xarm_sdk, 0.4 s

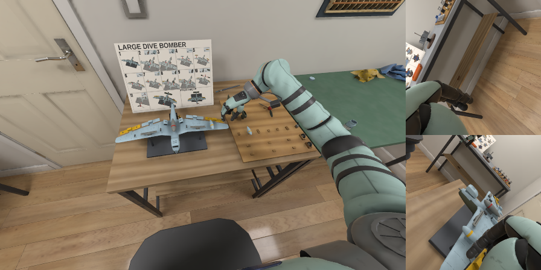R 494 -187 949, 0 11 -99, 0 99 11, 12, tips 13 22 104, 13 57 105, 5 37 59. L 147 556 903, -21 -1 -98, -15 -99 5, 81, tips 13 10 103, 18 -89 104, 3 -90 105. Base. Camera 147 -14 1339, 59 -13 -80, -18 -98 3
right.set_servo_cartesian([493.6, -186.5, 948.6, 173.7, 0.0, -179.7])
right.set_gripper_position(123)
right.move_thumb(12.8, 22.5, 104.3)
right.move_index(13.1, 56.6, 105.2)
right.move_middle(5.4, 37.0, 59.2)
left.set_servo_cartesian([147.2, 555.5, 903.2, 177.3, 12.1, -9.1])
left.set_gripper_position(850)
left.move_thumb(12.7, 10.3, 103.3)
left.move_index(17.8, -89.1, 104.3)
left.move_middle(3.4, -89.5, 105.2)
base.move(0.0, 0.0, 0.0)

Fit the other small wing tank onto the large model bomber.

right.set_servo_cartesian([497.3, -270.5, 922.5, 175.2, -0.4, -179.8])
right.set_gripper_position(151)
right.move_thumb(13.0, 21.0, 104.3)
right.move_index(12.7, 58.3, 105.2)
right.move_middle(5.4, 37.0, 61.2)
left.set_servo_cartesian([147.3, 555.2, 903.6, 177.3, 12.1, -9.1])
